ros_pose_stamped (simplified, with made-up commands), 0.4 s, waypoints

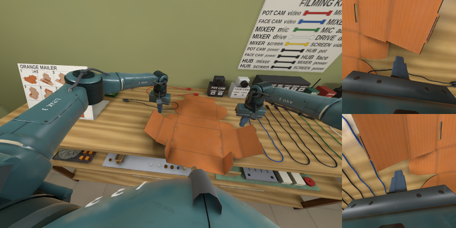R 585 -271 41, -1 -6 -100, 0 100 -6, 0. L 593 190 43, -1 7 -100, 1 100 7, 0. Base. Head 12 44. Camera 109 17 508, 70 15 -70, 21 -98 0
right_pose: {position: {x: 0.5852, y: -0.2713, z: 0.0414}, orientation: {x: 0.001, y: -1.000, z: 0.028, w: 0.004}}
right_gripper: {position: 0.0000}
left_pose: {position: {x: 0.5929, y: 0.1902, z: 0.0427}, orientation: {x: -0.002, y: -0.999, z: -0.033, w: 0.004}}
left_gripper: {position: 0.0000}
base: {forward: 0.0000, left: 0.0000, turn_left: 0.000}
head: {pan: 0.214, tilt: 0.770}

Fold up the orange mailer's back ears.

right_pose: {position: {x: 0.5858, y: -0.2577, z: 0.0094}, orientation: {x: 0.000, y: -1.000, z: 0.028, w: 0.002}}
left_pose: {position: {x: 0.5930, y: 0.1754, z: 0.0107}, orientation: {x: -0.001, y: -0.999, z: -0.035, w: 0.002}}
